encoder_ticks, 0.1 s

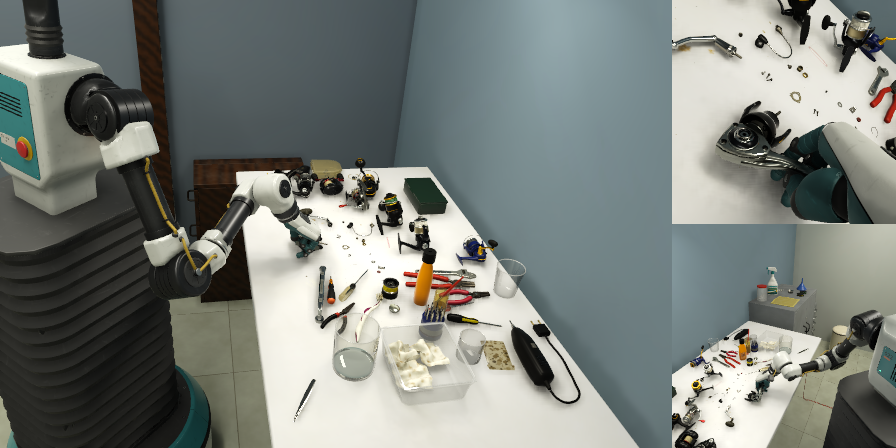R joints -8 30 119 8 -85 53, 376 -377 18, -8 12 -99, 76 -63 -14, 0, tips 17 67 112, 24 64 125, 5 44 119, -10 43 56, -22 42 51. Torso joints 306. Camera -636 -1075 877, 73 43 -53, 54 -84 8
1958,2387,3402,2135,1086,2655,0,17,67,112,24,64,125,5,44,119,-10,43,56,-22,42,51,306

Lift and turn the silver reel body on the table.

1947,2336,3405,2035,1115,2629,0,25,87,92,21,53,122,5,42,118,-10,43,56,-21,42,51,306
